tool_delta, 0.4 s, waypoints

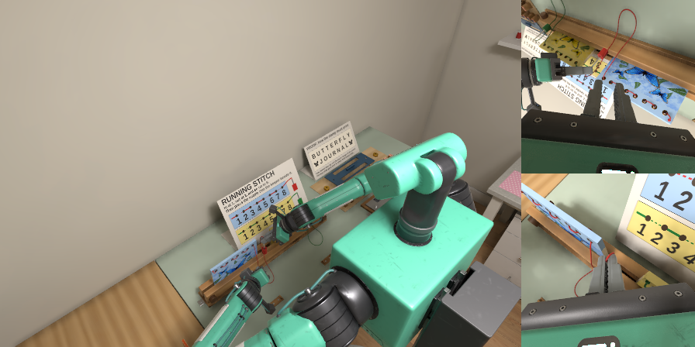R -40 1135 879, -70 71 5, 8 0 100, 2. L -70 1083 698, 8 60 80, -84 47 -27, 18. Base. Camera 1279, -3 66 75, 100 5 0

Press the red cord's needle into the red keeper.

R487500515500500500498 L500500500500500500500 B500500500
